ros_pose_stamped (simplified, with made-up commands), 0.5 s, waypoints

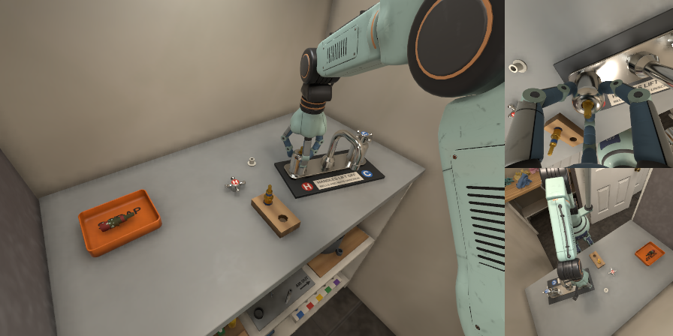R 478 -222 67, 0 0 -100, -95 -32 0, 42, tips 0 -30 146, 25 12 146, -24 16 145. Base. Camera 122 237 490, 60 -48 -64, -59 -80 5
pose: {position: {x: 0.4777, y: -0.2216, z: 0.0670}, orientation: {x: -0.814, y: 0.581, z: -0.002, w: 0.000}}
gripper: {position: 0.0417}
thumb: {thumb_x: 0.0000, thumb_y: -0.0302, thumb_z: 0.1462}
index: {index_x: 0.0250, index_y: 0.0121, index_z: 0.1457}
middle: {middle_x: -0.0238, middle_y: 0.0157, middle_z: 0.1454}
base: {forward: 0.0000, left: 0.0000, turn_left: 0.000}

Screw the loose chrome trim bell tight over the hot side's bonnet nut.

pose: {position: {x: 0.4781, y: -0.2206, z: 0.0670}, orientation: {x: -0.803, y: 0.595, z: 0.001, w: -0.003}}
gripper: {position: 0.0272}
thumb: {thumb_x: 0.0000, thumb_y: -0.0021, thumb_z: 0.1337}
index: {index_x: -0.0094, index_y: -0.0017, index_z: 0.1257}
middle: {middle_x: 0.0008, middle_y: -0.0127, middle_z: 0.1264}
